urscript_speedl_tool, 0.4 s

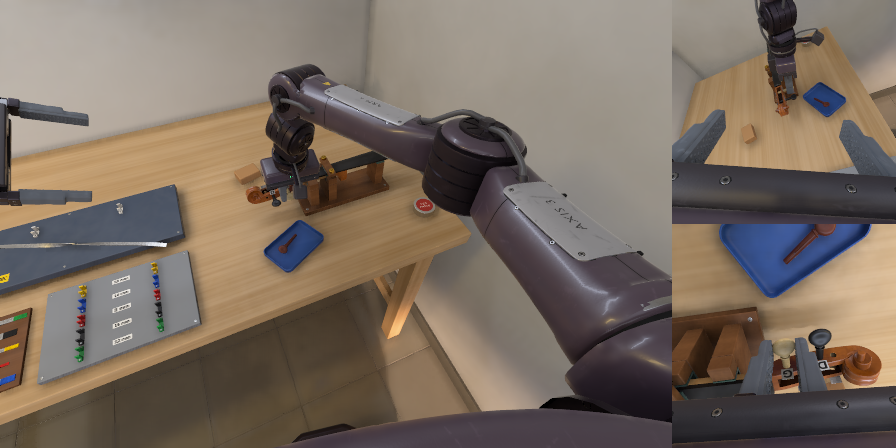R -104 549 513, -13 97 19, -93 -5 -36, 20. L -368 313 365, 79 47 40, 20 43 -88, 110. Camera 634, 0 79 61, 100 0 0

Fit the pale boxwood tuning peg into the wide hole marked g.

speedl(in_tool([-0.004, 0.000, 0.000, 0.00, 0.02, 0.00]), a=5) # right
rq_move(173) # right
speedl(in_tool([0.000, 0.001, 0.000, 0.00, 0.00, 0.00]), a=5) # left
rq_move(0) # left
